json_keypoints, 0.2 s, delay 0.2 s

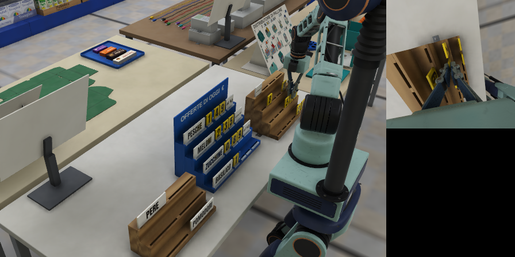R 303 -516 109, 0 0 -100, -100 1 0, 4. Base. Camera -241 1077 1049, 46 -68 -57, -83 -56 1
{"arm": {"points": [303.1, -516.0, 228.8, 315.1, -516.3, 108.8, 290.7, -516.1, 108.8]}, "base": [0.0, 0.0, 0.000]}

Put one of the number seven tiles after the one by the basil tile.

{"arm": {"points": [303.1, -516.0, 235.8, 312.9, -516.3, 115.8, 292.9, -516.1, 115.8]}, "base": [-0.1, 0.0, 0.000]}
